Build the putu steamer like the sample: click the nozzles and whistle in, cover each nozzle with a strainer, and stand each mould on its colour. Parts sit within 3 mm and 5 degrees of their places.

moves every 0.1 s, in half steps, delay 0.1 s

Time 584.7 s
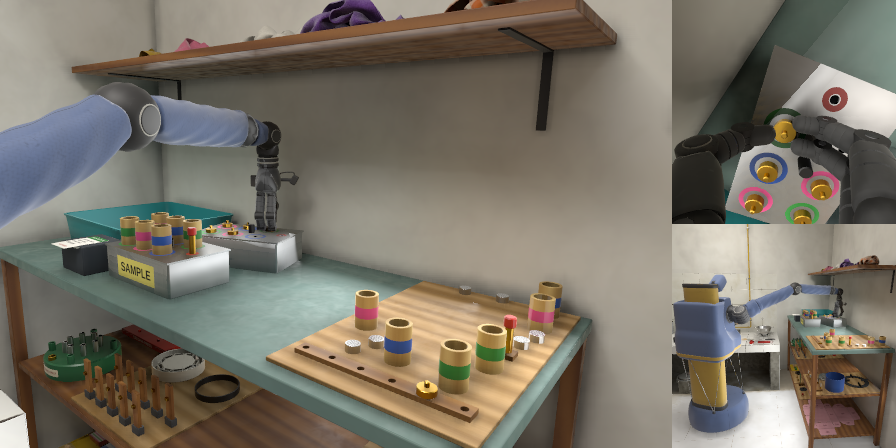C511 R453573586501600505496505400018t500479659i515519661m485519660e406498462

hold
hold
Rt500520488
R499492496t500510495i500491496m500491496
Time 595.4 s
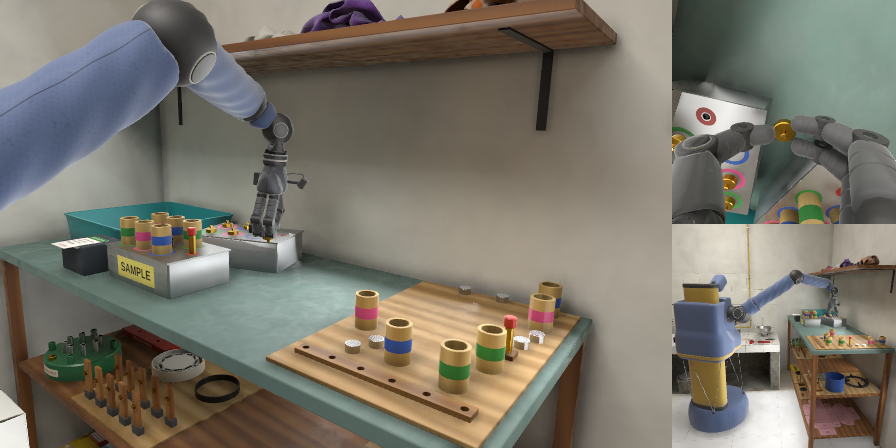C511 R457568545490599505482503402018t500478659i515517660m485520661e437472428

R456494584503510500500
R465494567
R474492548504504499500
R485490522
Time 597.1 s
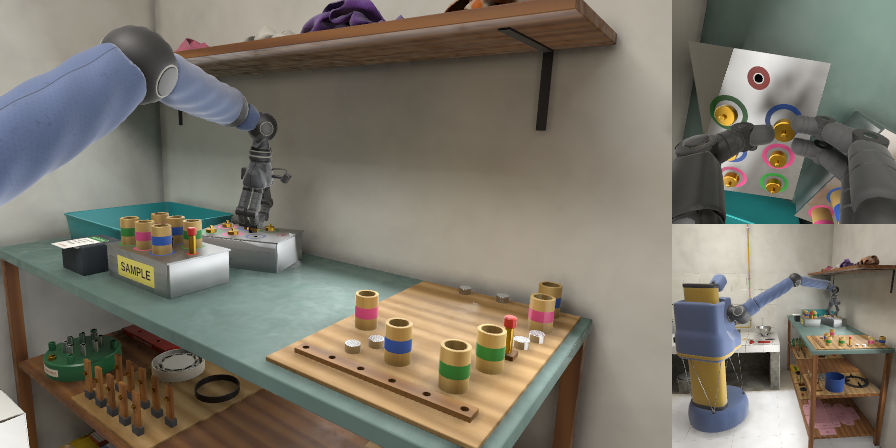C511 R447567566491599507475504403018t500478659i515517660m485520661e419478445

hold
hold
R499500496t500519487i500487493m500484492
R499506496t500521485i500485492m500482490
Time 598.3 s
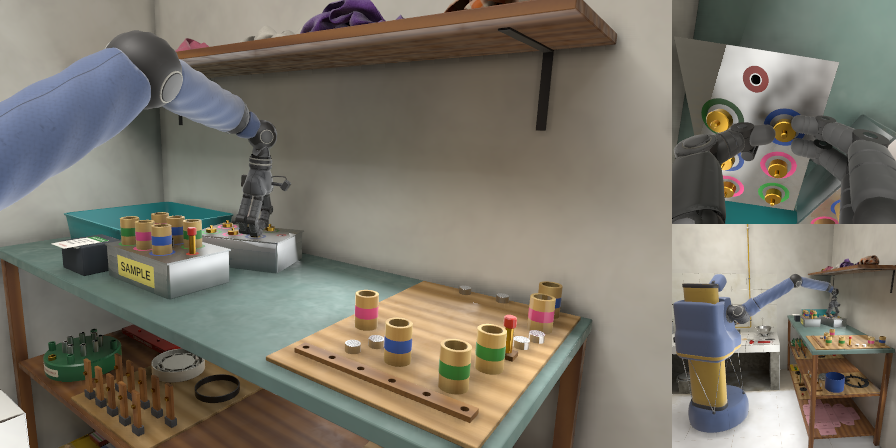C511 R446572567491599507475504403018t500478659i515518660m485520660e421480445

R500516494
R500514494
R500504494t500521487i500482490
R500496494
R499494496
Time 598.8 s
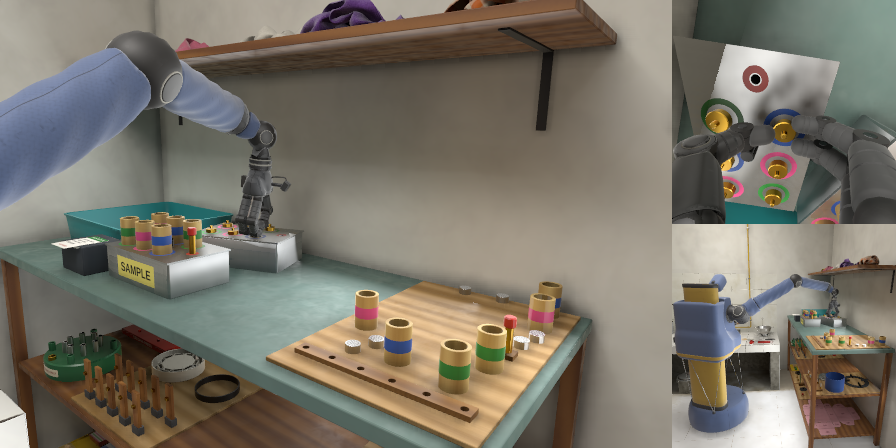C511 R446572567491599507475505403018t500478659i515518661m485520660e421480445

R499494496
hold
hold
R499494496t500511494i500491496m500490496
R499492496t500500499i500499500m500499500
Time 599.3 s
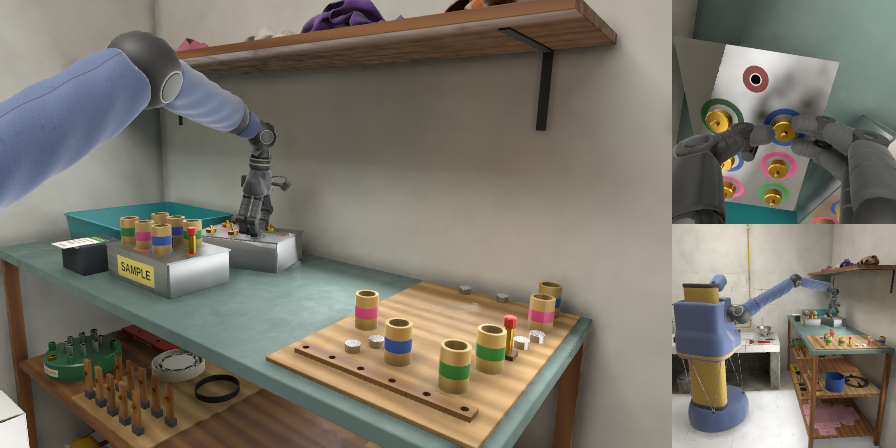C511 R446572567491599507475504403018t500478659i515518661m485520660e421479445

Rt500498500i500502500m500502500
R500490494t500497500i500503500m500503500
R504474490500502500500t500496500i500505500m500505500
R513460482500506500500t500498500i500505500m500503500
R533462460500516500500
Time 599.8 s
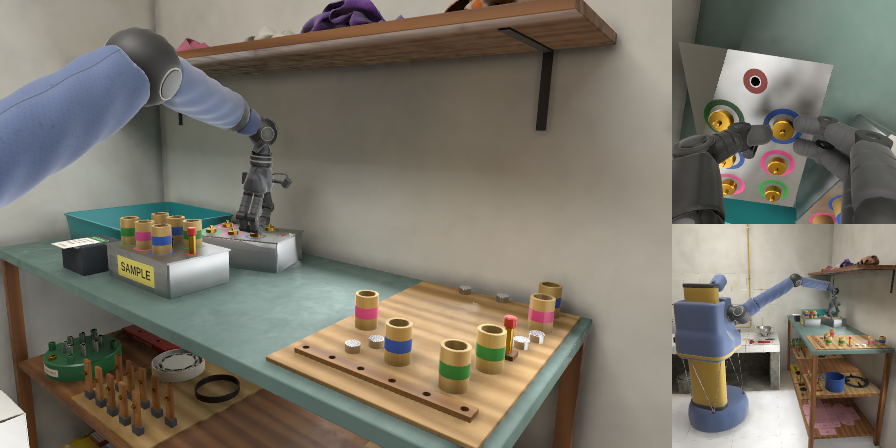C511 R447569566491599507474504404025t500475659i515521661m485523661e421478445

R556474434499526499500t500503499i500499499m500498499
R572490419499532499500t500503500
R576498415499534499500
R576502415499534499500e576508446
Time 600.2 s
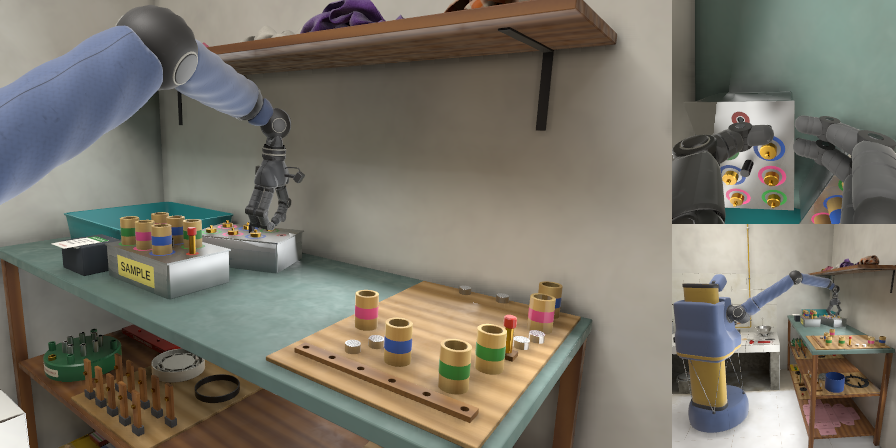C511 R460565552493599508456504410022t500477658i515522660m485522660e431473434

R578502414497536497500m500499500
R578502414496536499500
R578500414496536499500
R578500414496536499500e549504447
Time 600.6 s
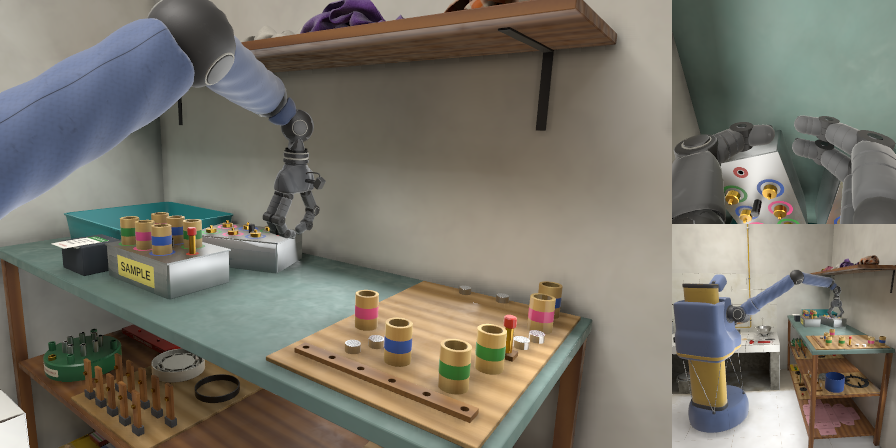C511 R476566535496600509434504425021t500477659i515521660m485521660e448473419

R576502412496534499500e539496448
R576500412496534499500e536500448
R578500414497536497500e529498452
R579500415496536499500e522496457
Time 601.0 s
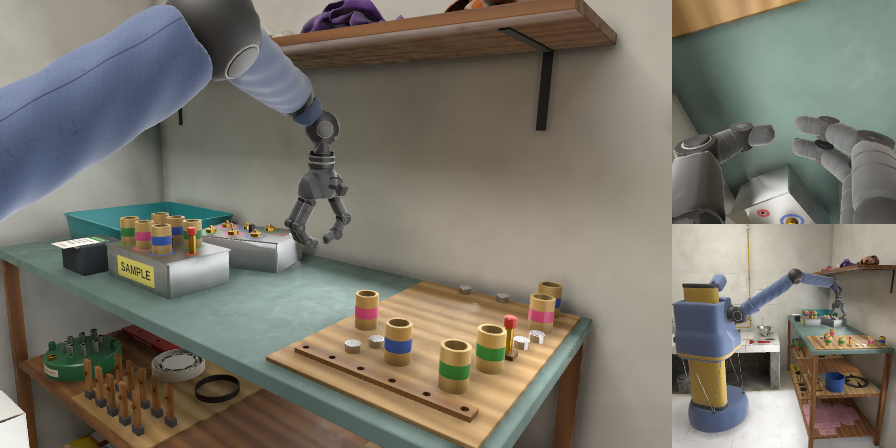C511 R493567517498600508417503444021t500477659i515521660m485521660e459472403

R576500415496534499500e525500459
R576500415497534500500e532510458
R578502414497536500500e529512458
R576502415496536499500e513498468
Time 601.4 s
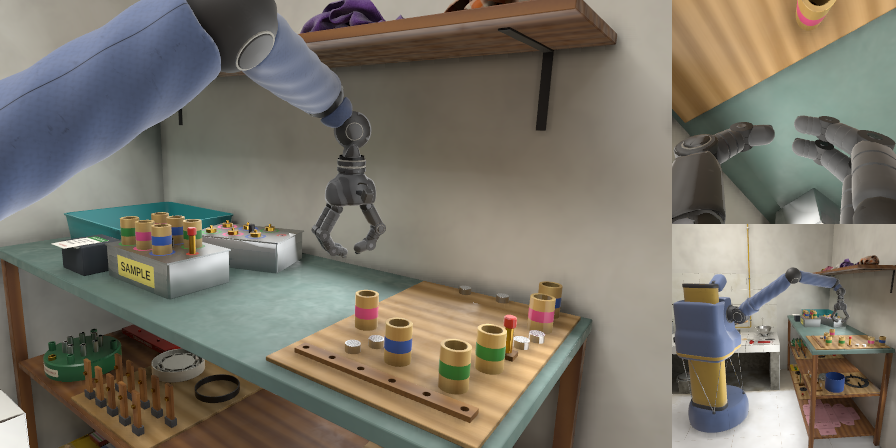C511 R510568499500600507405502468021t500477659i515521660m485521660e466471390

R575500416496534499500e510496470
R576498415496534499500e517508469
R578500414497534500500e523516469
R578504416497534500500
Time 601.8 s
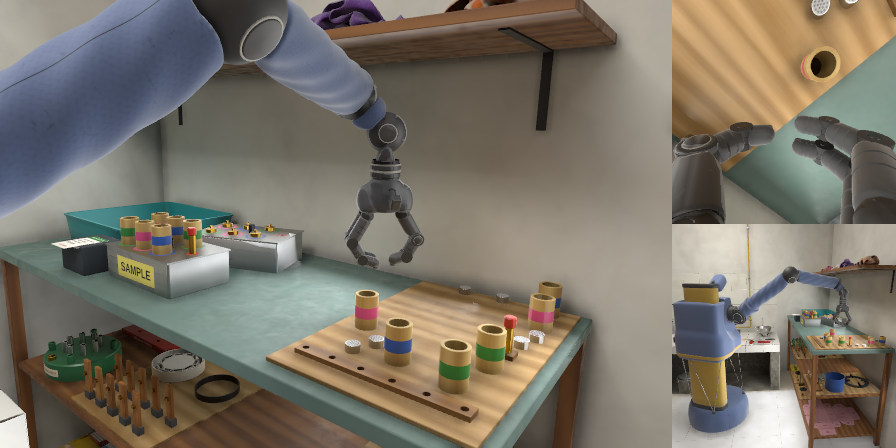C511 R524569483501600505401501490021t500477659i515521660m485521660e470470380

R578502416497536500500e513510479
R576502415497536500500e506502486
R578498414497534500500e507508487
R576498415499534499500
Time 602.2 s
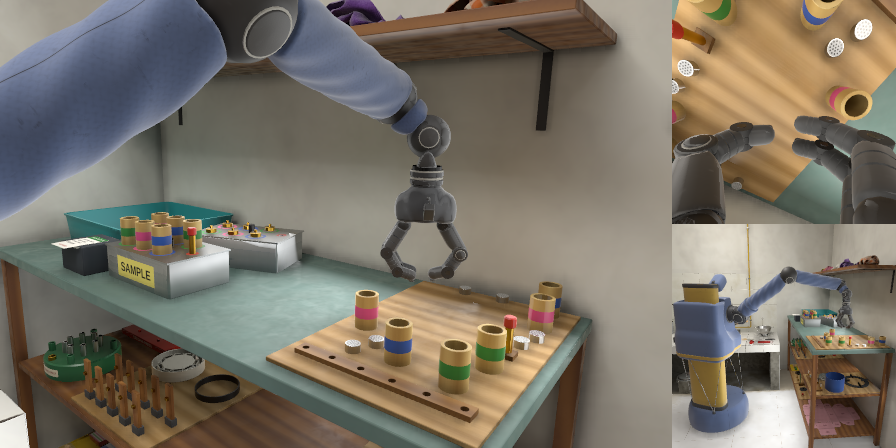C511 R543570463501600503402500519021t500477659i515521660m485521660e472470372

R578502416497534500500
R576504415497536500500
R573504418497534500500e511518509
R573500418497534500500e508516514
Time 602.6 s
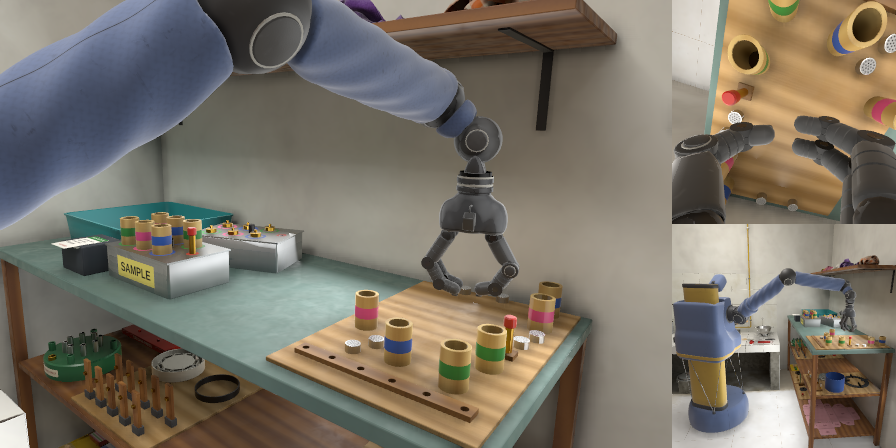C511 R558571448501600502409500540021t500477659i515521660m485521660e476473366

R568496426497530500500
R552500444499524499500
R533502462499516499500
R514498480
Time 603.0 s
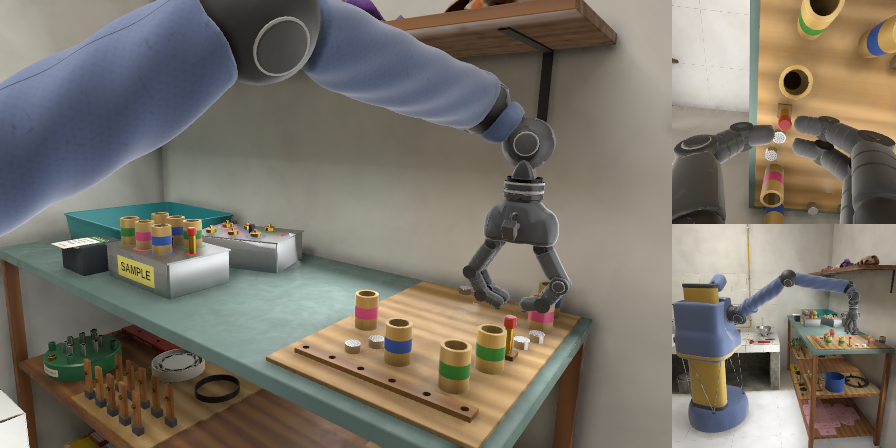C511 R573572431500600501420499561021t500477659i515521660m485521660e478476366

R500496494499502499500
hold
hold
hold
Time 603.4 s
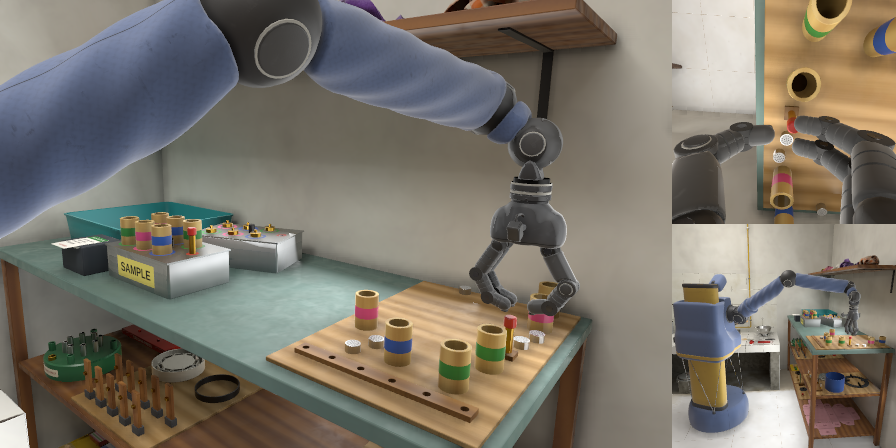C511 R575572430500600500422500562021t500477659i515521660m485521660e478477366

hold
R496498501
R494500503
hold
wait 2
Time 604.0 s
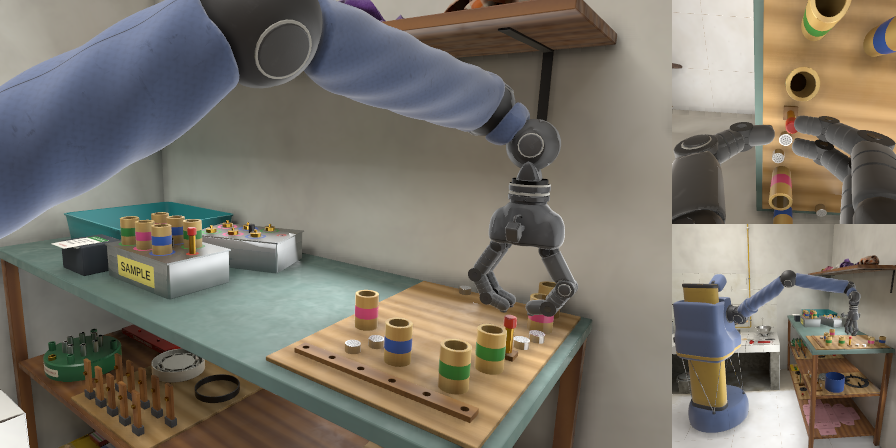C511 R574573430500600500422500562021t500477659i515521660m485521660e479477366

R493506504
R489516508
R489526508
R493528504
R496522501
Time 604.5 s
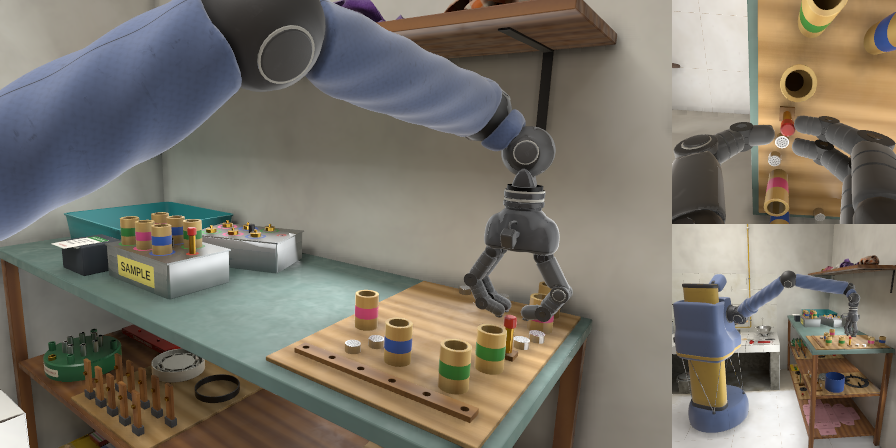C511 R573576432500600500422500562021t500477659i515521660m485521660e480478365

R497512500
hold
hold
Rt500504500i500496500m500496500
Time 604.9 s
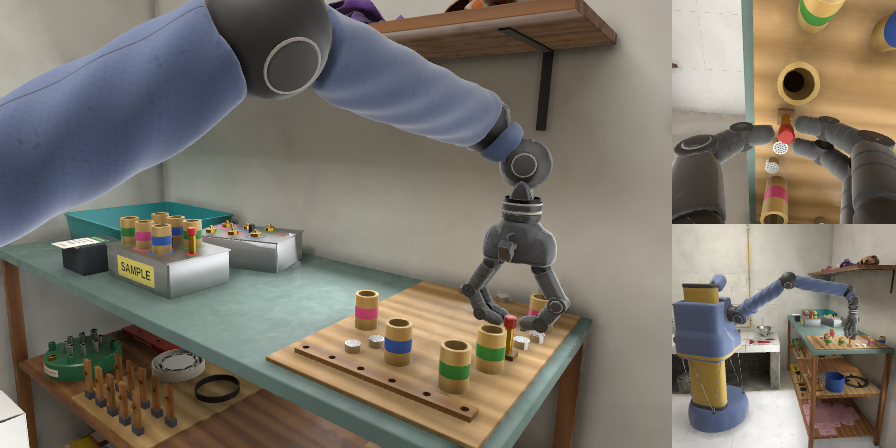C511 R573580432500600500422500562021t500477659i515521660m485521660e481480364

Rt500505500i500495500m500495500
R499498499i500495500m500495500
Rt500504500i500495500m500495500
Rt500503500i500495500m500495500
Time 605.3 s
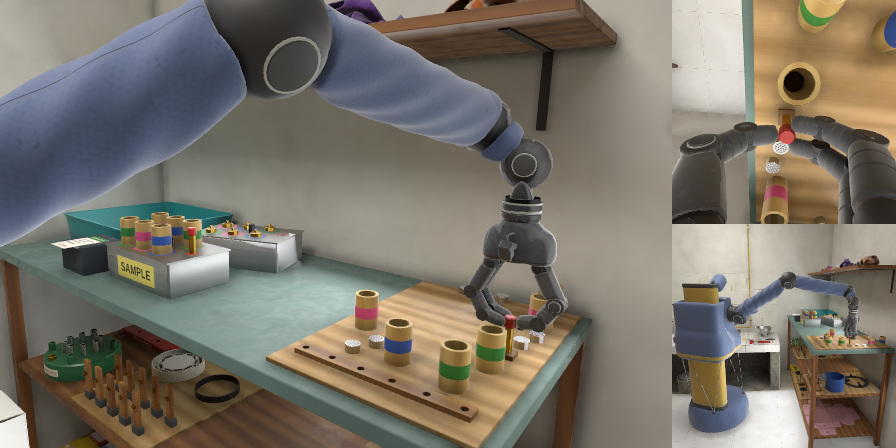C511 R573580432500600500422500562012t500482659i515517660m485516660e481480364

Rt500498500i500499500m500495500
Rt500501498i500498499m500499499
Rt500507495i500495497m500496497
Rt500510494i500494496m500495496
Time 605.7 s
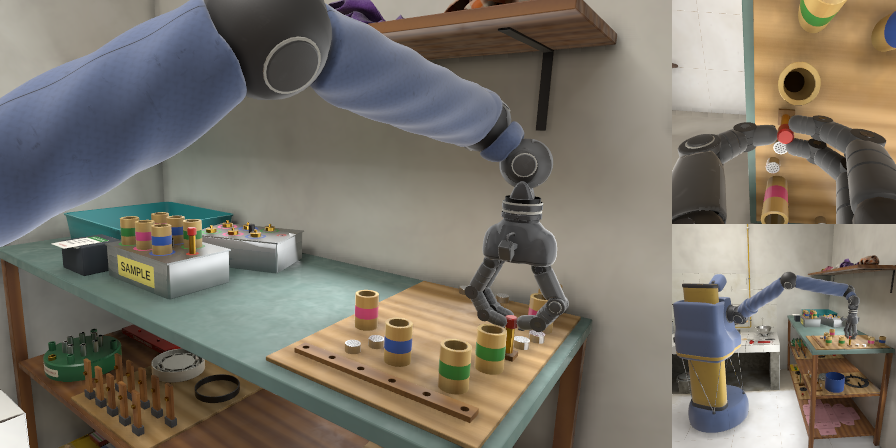C511 R573580432500600500422500562010t500482659i515514660m485514660e481480364

hold
Rt500508497i500493497m500494498
Rm500494498
Rt500508497i500492497
Rt500508496i500491496m500492497
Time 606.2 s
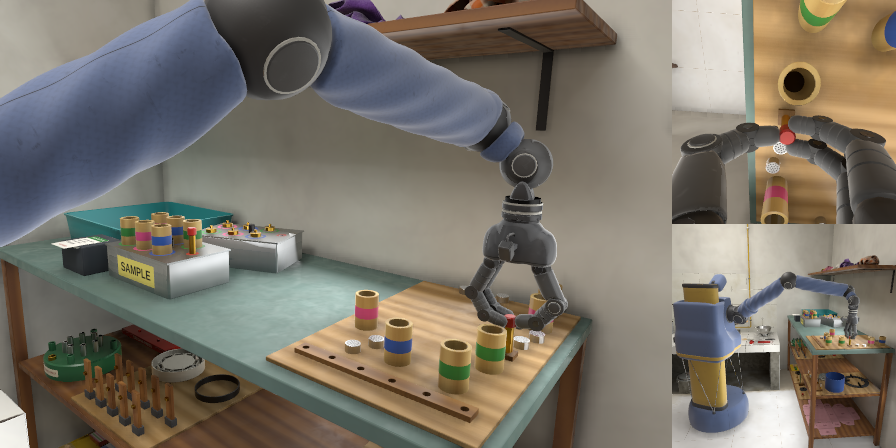C511 R573580432500600500422500562007t500484658i515514660m485513659e481480364

Rt500509496
Ri500490495m500492496
Rt500509495
Rm500492496
Rt500510495
Rm500491496
Ri500489495
Ri500489494m500491495
R497496497
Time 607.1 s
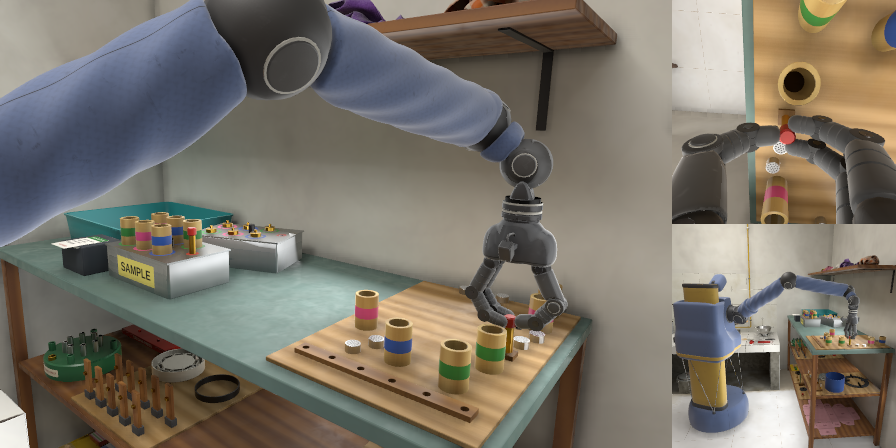C511 R573580432500600500422500562006t500485658i515514660m485512660e481480364

Rt500511494
Rm500491495
Ri500488494
Rm500490495
R497486500
R497470500
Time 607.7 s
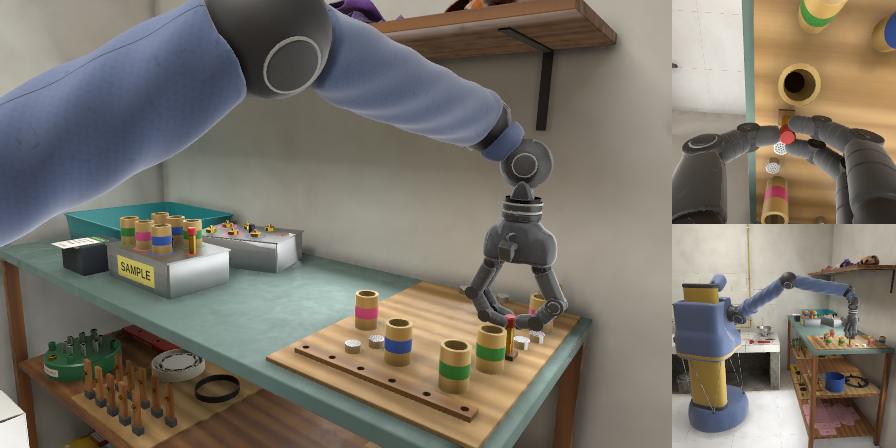C511 R573580432500600500422500562005t500485658i515514660m485512660e481480363

R487458513
R470458535
R451468559e479486548
R439480575e475484552
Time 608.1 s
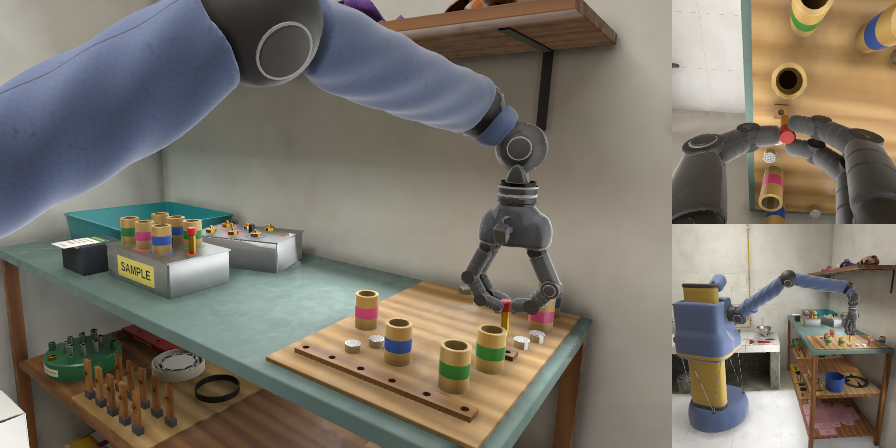C511 R570573435500600500422500562005t500485658i515513660m485512660e478476366

R431486584e478490552
R428488587
R428488587
R429488585
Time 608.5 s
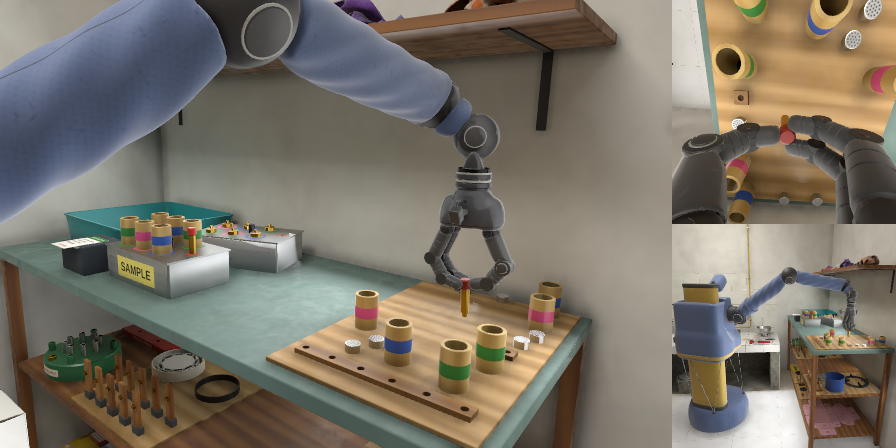C511 R557570452501600499422501562005t500485658i515513660m485512660e472471374

R431488587
R429488585
R431488584
R429488585e471502567
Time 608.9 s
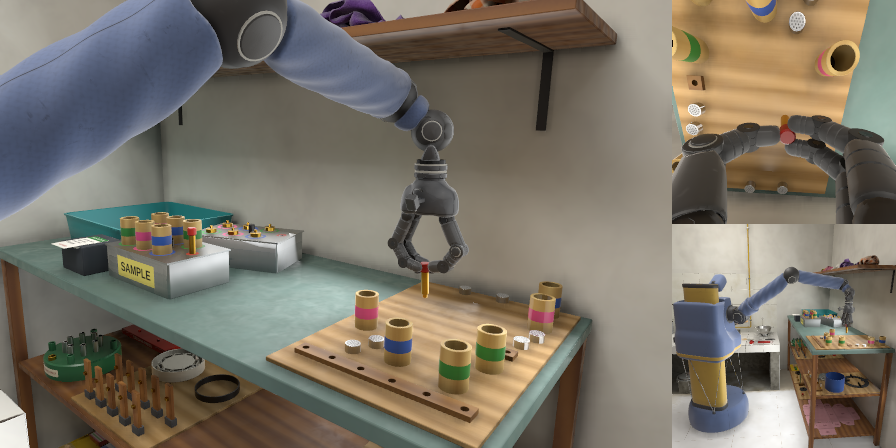C511 R542568471501600499422501562005t500485658i515513660m485512660e468470383

R429488585e461496572
R431486584t500511495i500488493
R431486584
R434488584
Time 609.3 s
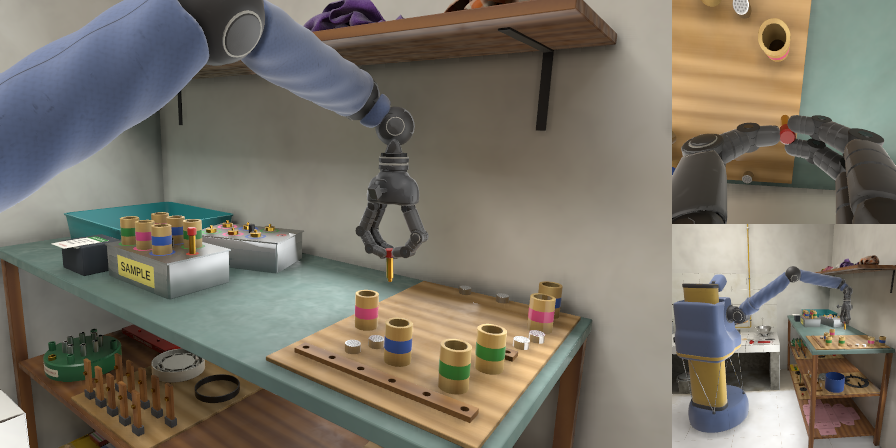C511 R527566490501600499422501562005t500485658i515513660m485512660e460468396

R432488585
R432488582
R431486584
R431486584
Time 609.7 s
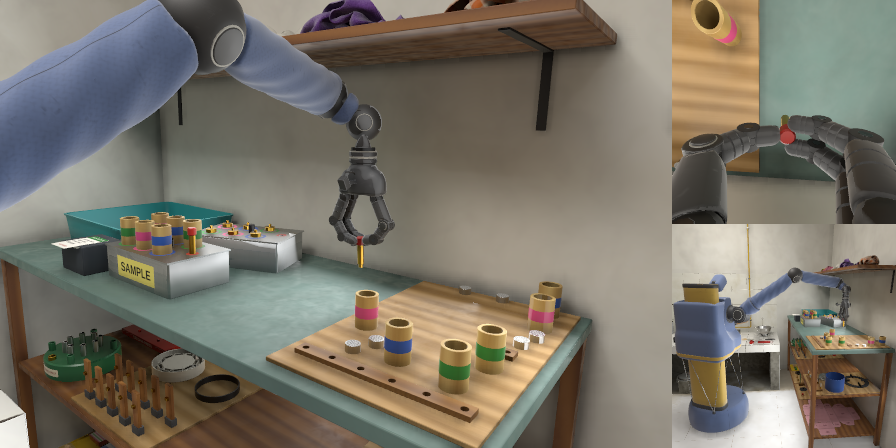C511 R513564508501600499422501562005t500485658i515513660m485512660e452469410

R432486582
R432486582
R431486584
R429486585
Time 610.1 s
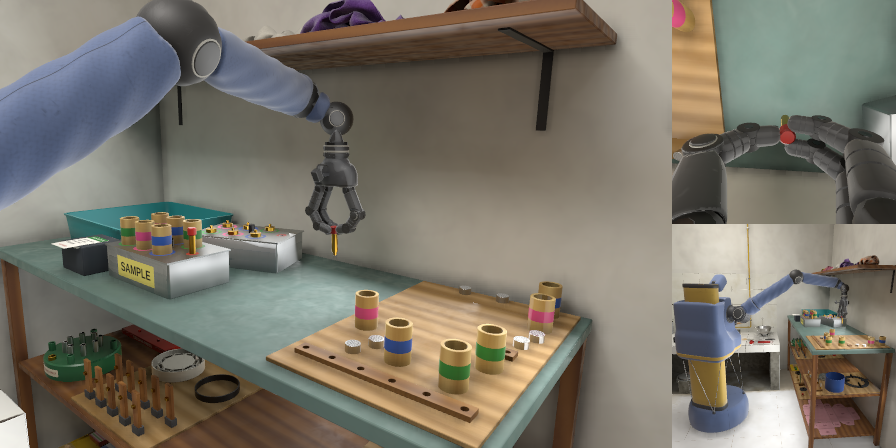C511 R499562527501600499422501562005t500485658i515513660m485512660e440472426

R429486582
R431486581
R432486582
R432488582
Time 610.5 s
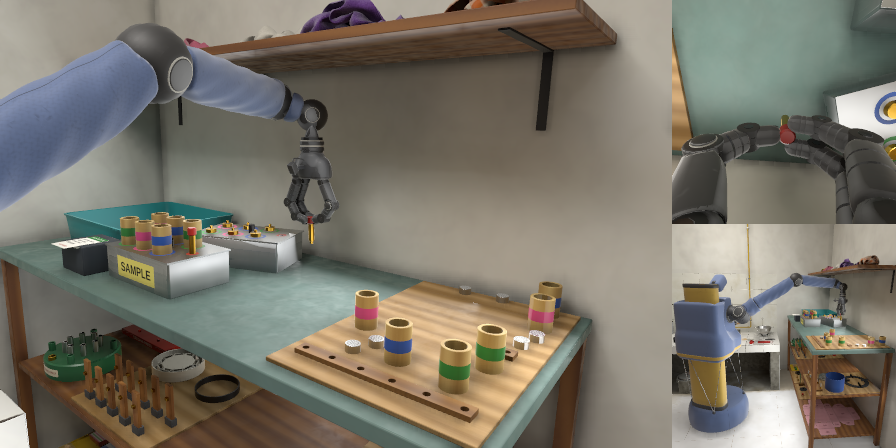C511 R484559546501600499422501562005t500485658i515513660m485512660e424478443

R432488582
R437490578
R445490564
R463492542t500510495i500487492m500490494
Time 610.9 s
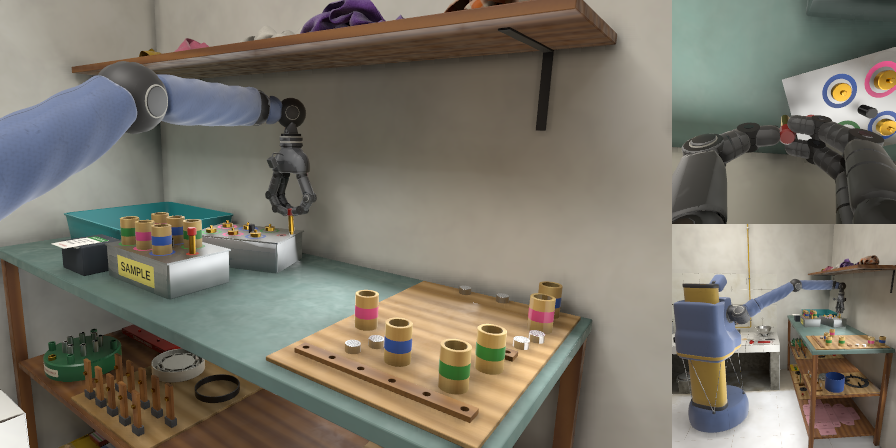C511 R469558564501600499422501562005t500485658i515513660m485512660e409491458

R478492521
hold
hold
hold
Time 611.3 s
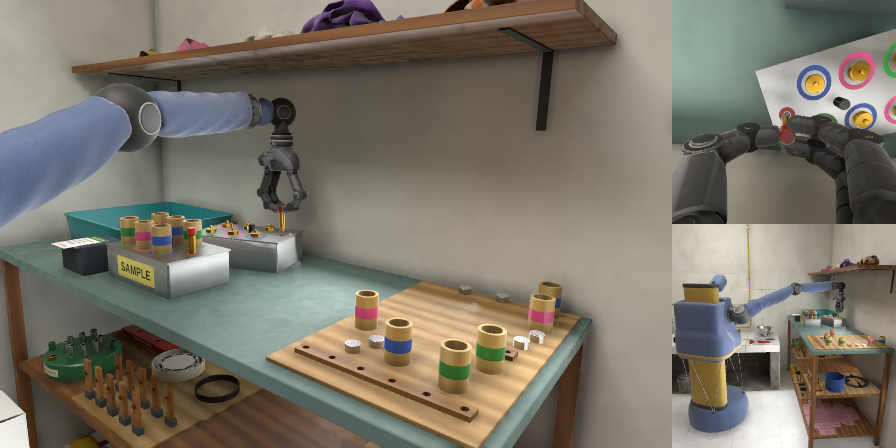C511 R464558571501600499422501562005t500485658i515513660m485512660e405498462

hold
R499506499504500504500t500515492i500483489m500486492
R496514499506500509500t500517490i500482487m500485490e523514498
R499514496t500518490i500481487m500484490e521508496
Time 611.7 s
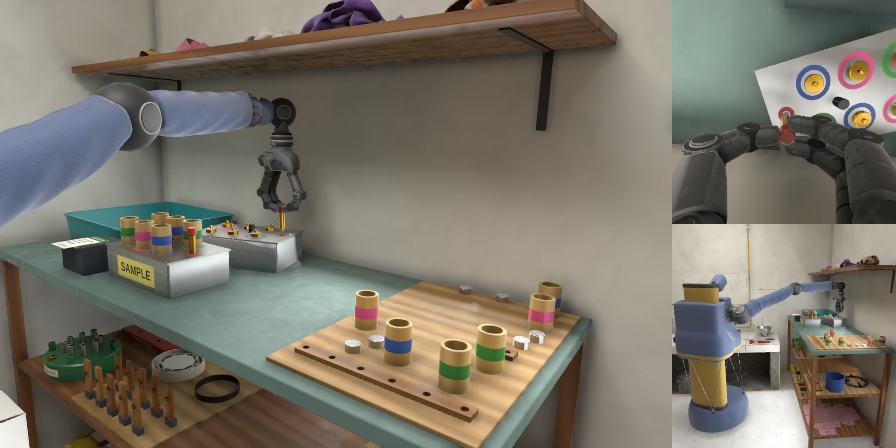C511 R464558571499600500422499562005t500485658i515513660m485512660e406497462

R499510496e513508499
R497510494
R499512496
R499516496
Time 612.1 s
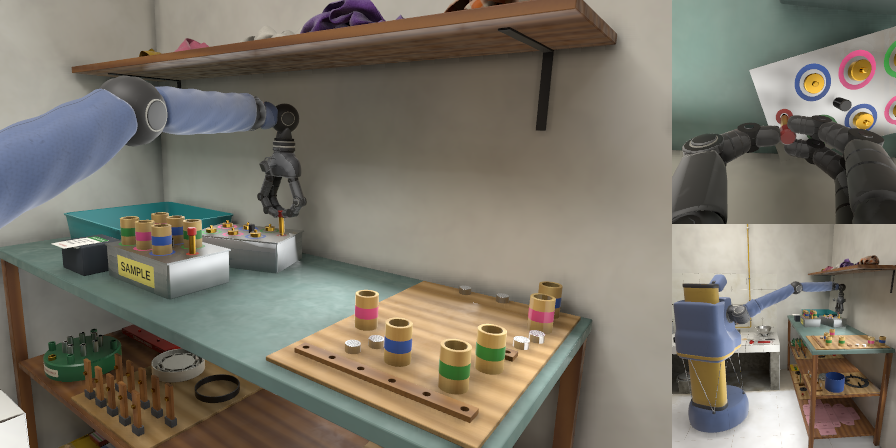C511 R464562571497600501422497562004t500486657i515513660m485511659e409495460

R499518496
R499520496
R500522497
Rt500518489i500483492m500486493
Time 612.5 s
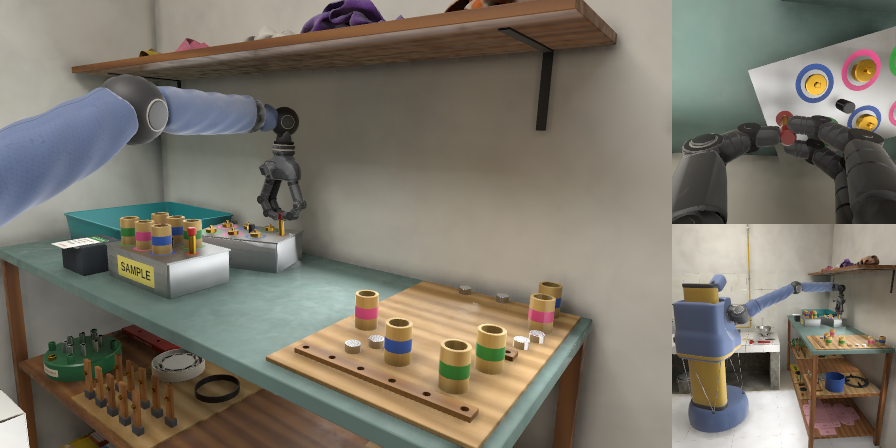C511 R464563571497600502422496562003t500486656i515513659m485511658e410495459

R499516499
R497504497
R497492497
R497490497
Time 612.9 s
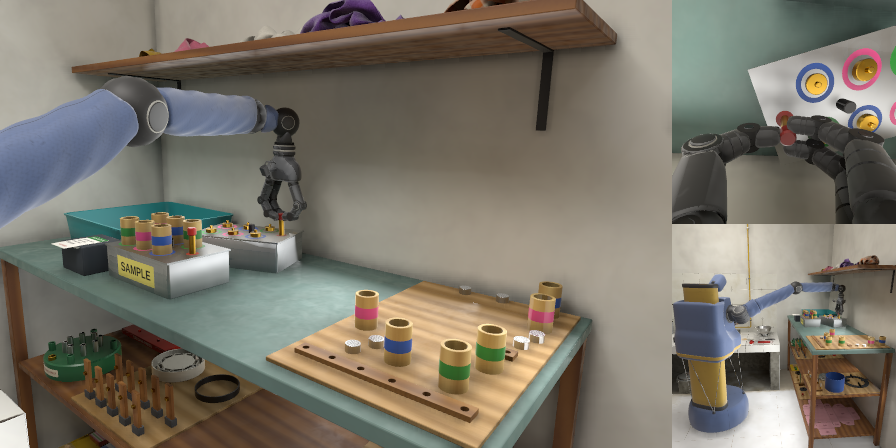C511 R464564571496600502422496562003t500486656i515513658m485510658e410496460

hold
hold
Rt500514492i500487493m500489494
R497490497t500505497i500495498m500496498
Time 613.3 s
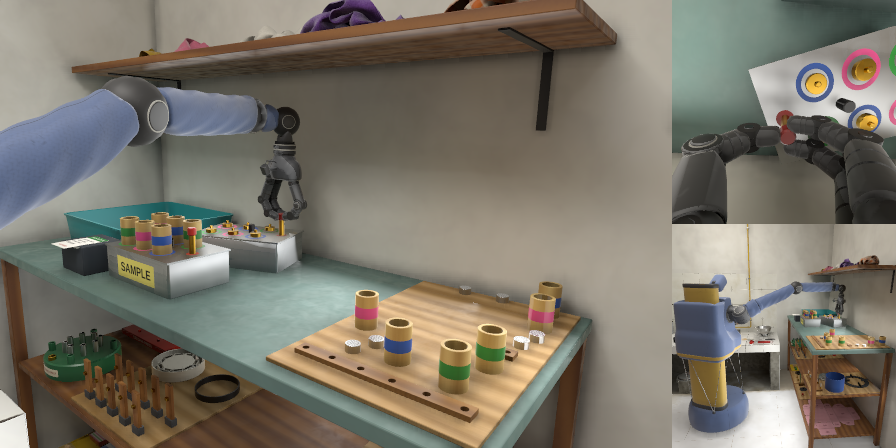C511 R464563571496600502422496562003t500486657i515513659m485510659e410495459

Rt500499500i500501500m500501500
R497488497t500498500i500502500m500502500
R496470496t500497499i500503499m500503499
R496452493t500497499i500504499m500504499
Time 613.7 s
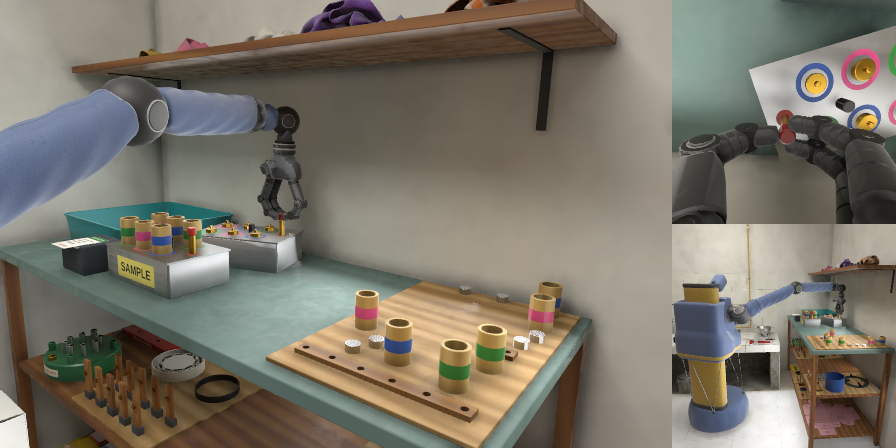C511 R464563571496600501422496562007t500483657i515514660m485512660e410495460

R493442482t500494500i500507499m500509499
R496452465500504500500t500497501i500504500m500507500
R497482448500506500500t500495502i500505501m500507501e512470480
R497510436500506500500
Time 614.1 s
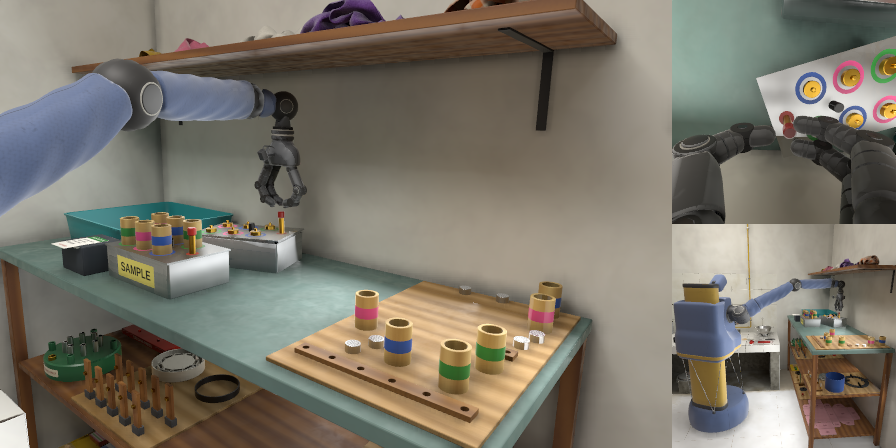C511 R463554568497600502422496563018t500479657i515520659m485519659e408488457

R500524431500506500500
R504528427497506500500
R507532427497506500500
R507536429
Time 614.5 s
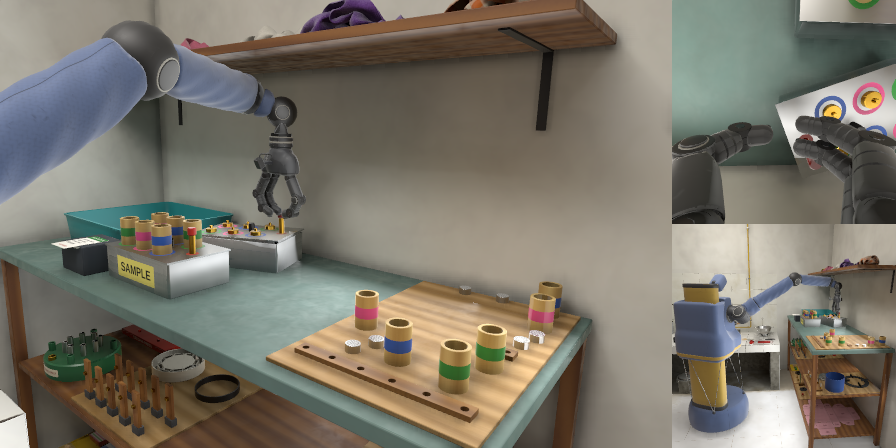C511 R464559553497600502425496567024t500476659i515522660m485523659e420476443

R510538429499504499500
R512536427499506499500
R513534424499506501500e560492439
R515528421499506501500e541478438
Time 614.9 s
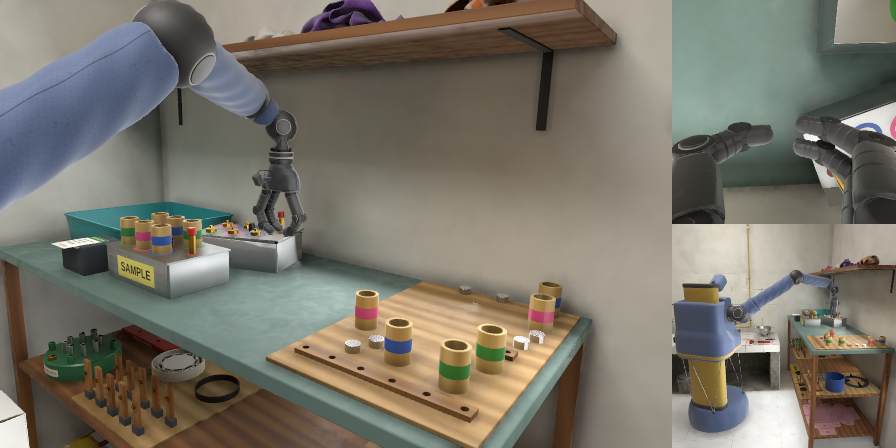C511 R466568538498600502428497569024t500476659i515523660m485523660e439472427

R520522417499508499500e541482438
R524512413499508499500e549492436
R528506411499508501500e552498433
R531498409499508501500
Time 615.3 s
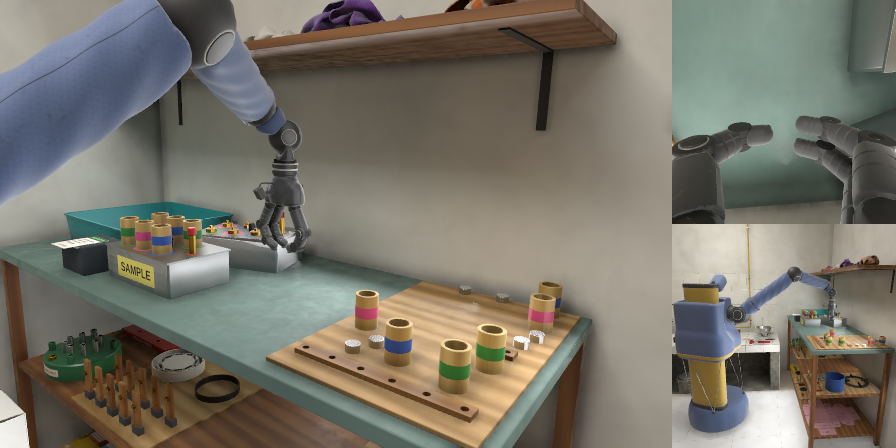C511 R471572521498600502432497573024t500476659i515523660m485523660e450467410

R533496404499508499500
R533496402499508499500
R536496399499508499500
R541498396497510500500
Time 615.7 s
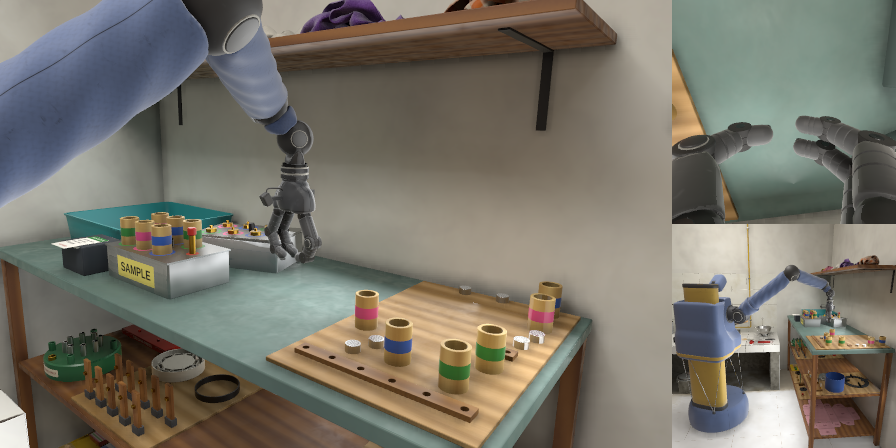C511 R478573500498600502436497577024t500476659i515523660m485523660e461466391

R544496396496510499500e524492427
R544496396496510499500e517490425
R543496397499508499500e515492424
R544496396499508499500
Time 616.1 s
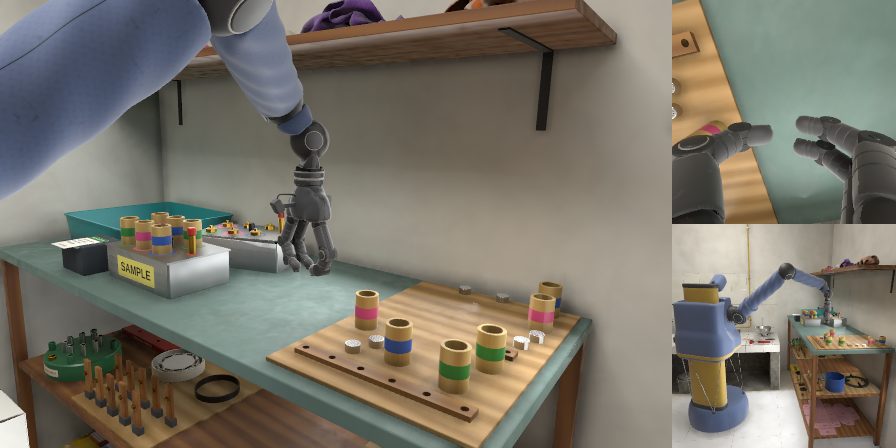C511 R488573479499600501442499582024t500476659i515523660m485523660e468464371

R547496396497510500500
R547498396497510500500
R548498398499510499500
R545496400499508499500
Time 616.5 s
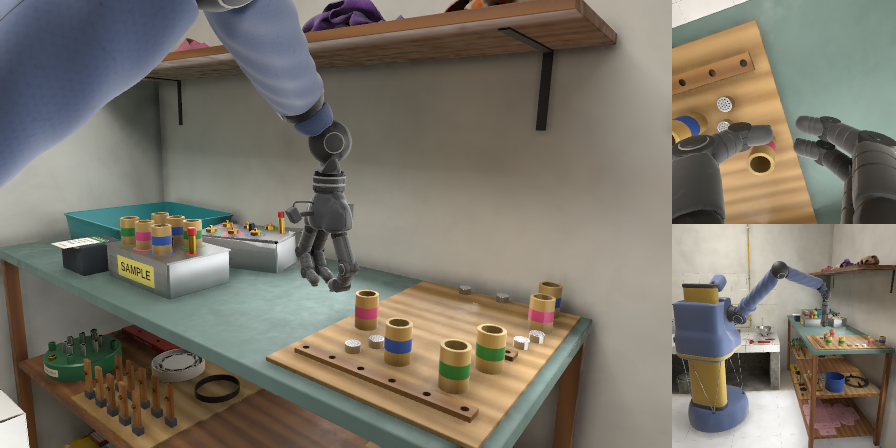C511 R498574457499600501448499585024t500476659i515523660m485523660e470463352

R545496403497508500500
R540496417497508500500
R529498441499506499500
R515498466
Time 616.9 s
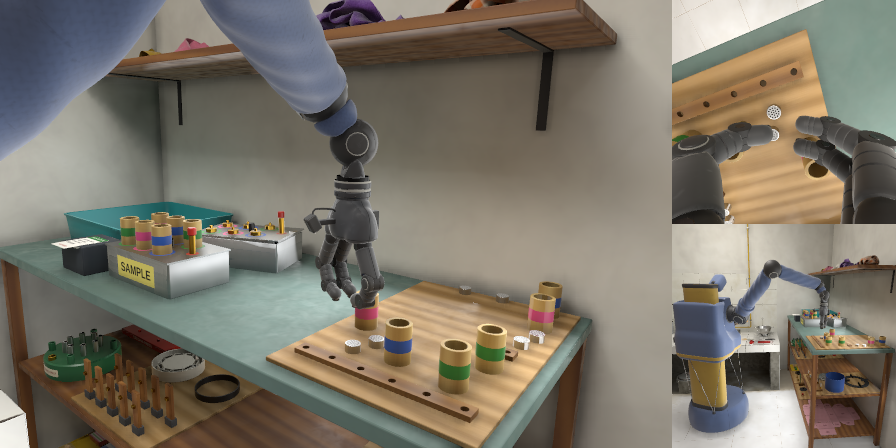C511 R507573438499600501453499588024t500476659i515523660m485523660e470462335

R504498487
hold
hold
hold
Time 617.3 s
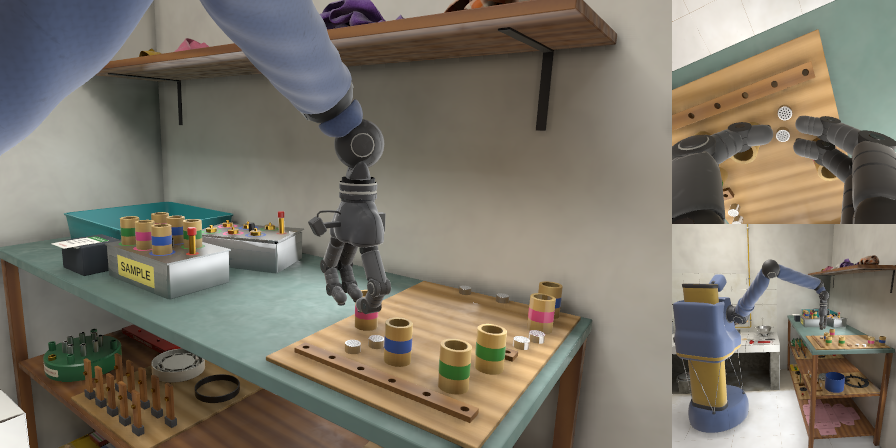C511 R508574435500600500453500588024t500476659i515523660m485523660e470462332

hold
R496510499
R494528500
R494548500
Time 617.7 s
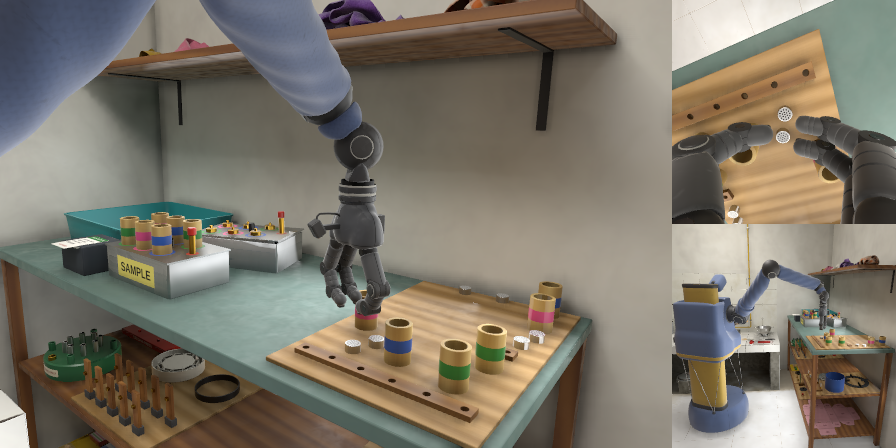C511 R508575435500600500453500589024t500476659i515523660m485523660e470462332

R497558500499500499500
R497556500
R497544500e518522516
R497526500
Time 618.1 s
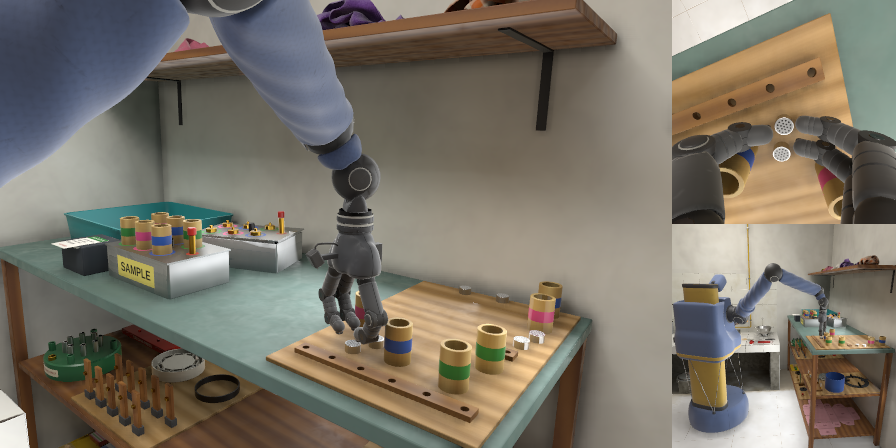C511 R508586435500600499453501588024t500476659i515523660m485523660e475468334

R499512499
hold
hold
Rt500506500i500496500m500497501
R497498500t500507500i500495500m500496501
